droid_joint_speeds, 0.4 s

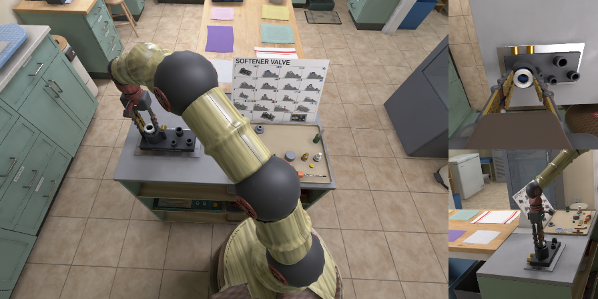R joints -24 34 20 69 0 58 46, 672 294 132, -1 0 -100, -36 -93 0, 46. Torso joints 266. Camera 44 174 861, 49 -17 -86, -32 -95 0

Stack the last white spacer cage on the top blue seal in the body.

[0.00, 0.04, -0.10, 0.08, 0.00, -0.02, 0.00, 0.68, 0.000]
